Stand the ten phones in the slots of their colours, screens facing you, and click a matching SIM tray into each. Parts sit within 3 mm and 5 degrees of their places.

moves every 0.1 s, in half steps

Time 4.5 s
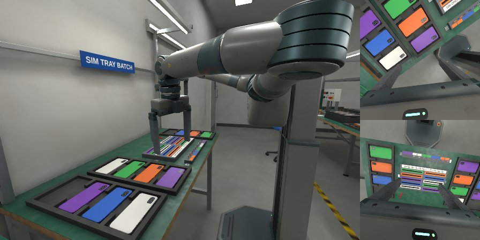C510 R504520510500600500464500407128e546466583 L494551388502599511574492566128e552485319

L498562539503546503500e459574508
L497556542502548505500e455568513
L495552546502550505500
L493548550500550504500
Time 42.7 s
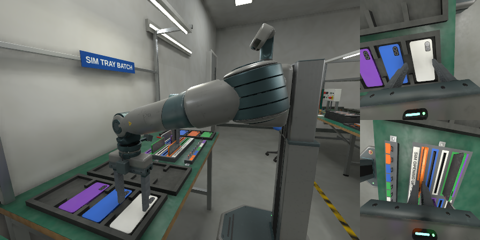C510 R493584489500600500407500536008e534521564 L461592365497600501593503464083e536503326

hold
R502500501500500500511 L501502503
L501510503
L504516502
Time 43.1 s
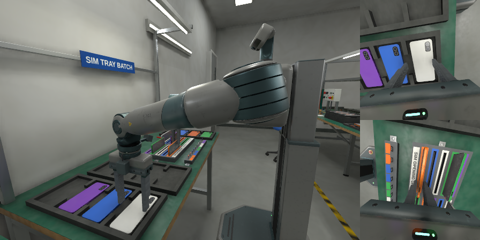C510 R493584489500600500407500536019e534521564 L461593365497600501593503464083e536503326

L504518502
L501514503
L493506506499500502500
R502490501 L486502507
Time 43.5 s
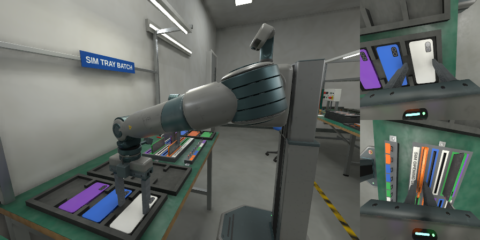C510 R493584489500600500407500536019e534521564 L461595365497600501593503464084e535504326

R502476501 L481502509
R502462501 L484500506
R502454501 L491494505
R502460501 L502490501500500500500
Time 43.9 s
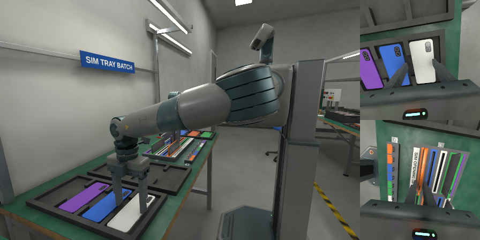C510 R493580489500600500407500536019e533519564 L458595366497600501593503464083e533504328

R502472501 L515486496499500497500
L525486493498500495500
L525492493
hold
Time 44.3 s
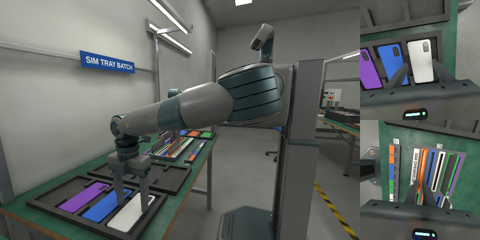C510 R493577489500600500407500536019e533517564 L460594365499600500593501464083e534504327

hold
hold
hold
hold
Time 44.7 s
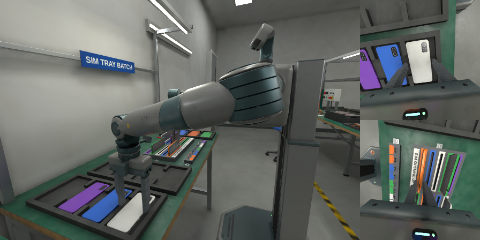C510 R493577489500600500407500536019e533517564 L462594365500600500593500464083e535504327

hold
hold
hold
L502508501
L503516499
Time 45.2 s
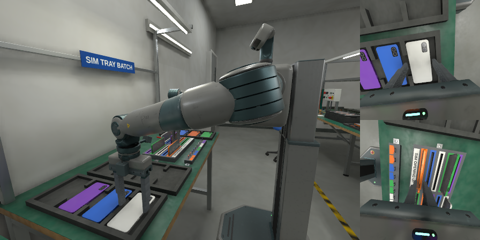C510 R493576489500600500407500536019e533517564 L462594365500600500593500464083e535504327

L504520500
L502514501
hold
L502502501500500500460
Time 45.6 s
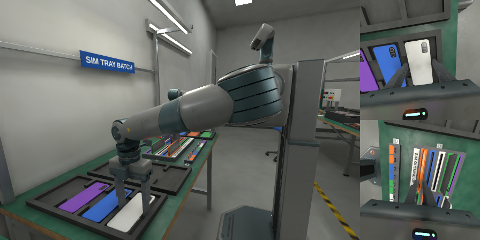C510 R493576489500600500407500536019e533517564 L461597365500600500593500464083e534504327

L504498502500500500460
L504498502500500500460
L504498502500500500490
R501496498499498502511 L504494502500500500490
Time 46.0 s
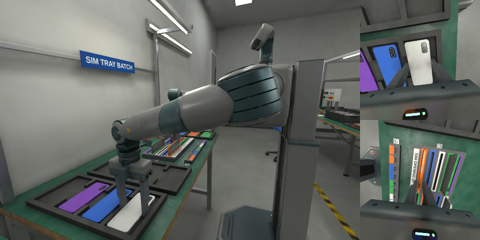C510 R493577489500600500407500536021e533517564 L462597365500600500593500464074e534504327

R495486487498488510500 L504476500500500500490
R487472475500474520500 L507452505501498498500
R476452456498458534500 L510428531500492491500
R469436441498446545500 L517416565500484480500
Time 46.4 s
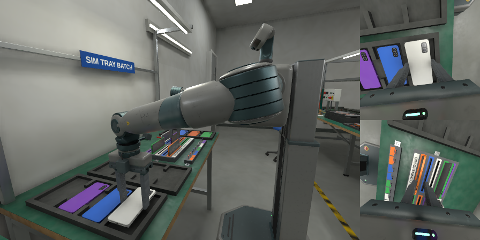C510 R490572484488599499403489522030e532515563 L463591367502600500594498466074e535503327

R463428431497438551500 L524424605499476467500e421492550
R461422426498434554500 L526436634502470457500
R460420423497434556500 L527448652502466451500
R463420425498434554500 L529452657500464450500
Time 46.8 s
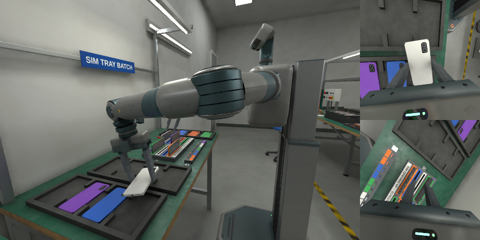C510 R484562474465593491407464492030e531508562 L466582384521598503596480479074e522503336

R471430432499442548500 L530454660500464450500
R479442445498454539500 L530454660500464450500e405508602
R489462465498470525500 L529452662503464449500e409506606
L527452663503462449500
